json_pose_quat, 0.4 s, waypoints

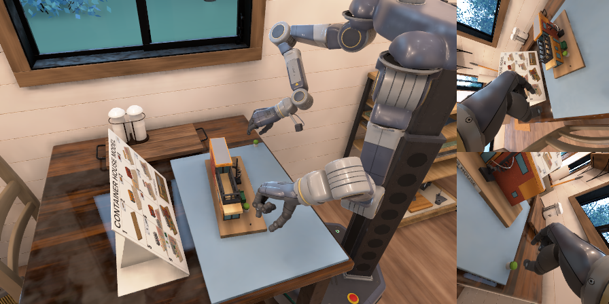R 403 -152 103, 32 -33 -89, 90 39 18, 23, tips 15 20 124, 15 73 125, 6 43 74, -10 40 66, -21 39 60. L 367 410 226, 33 23 -91, -65 76 -5, 19, tips 15 -23 124, 16 -71 125, 7 -43 74, -10 -40 66, -22 -39 60. Base. Camera 413 890 787, 8 -79 -61, -99 -10 1
{"right": {"position": [0.403, -0.152, 0.103], "rotation": [0.234, 0.549, 0.801, -0.049], "gripper": 0.023, "thumb": [0.015, 0.020, 0.124], "index": [0.015, 0.073, 0.125], "middle": [0.006, 0.043, 0.074], "ring": [-0.010, 0.040, 0.066], "little": [-0.021, 0.039, 0.060]}, "left": {"position": [0.367, 0.410, 0.226], "rotation": [0.201, -0.345, 0.915, 0.050], "gripper": 0.019, "thumb": [0.015, -0.023, 0.124], "index": [0.016, -0.071, 0.125], "middle": [0.007, -0.043, 0.074], "ring": [-0.010, -0.040, 0.066], "little": [-0.022, -0.039, 0.060]}, "base": [0.000, 0.000, 0.000]}

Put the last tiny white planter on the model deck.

{"right": {"position": [0.382, -0.154, 0.082], "rotation": [0.248, 0.468, 0.838, -0.130], "thumb": [0.014, 0.020, 0.124], "index": [0.014, 0.073, 0.125], "middle": [0.005, 0.043, 0.074]}, "left": {"position": [0.365, 0.437, 0.243], "rotation": [0.201, -0.375, 0.903, 0.057], "index": [0.016, -0.070, 0.125], "middle": [0.006, -0.043, 0.074], "little": [-0.021, -0.039, 0.060]}}
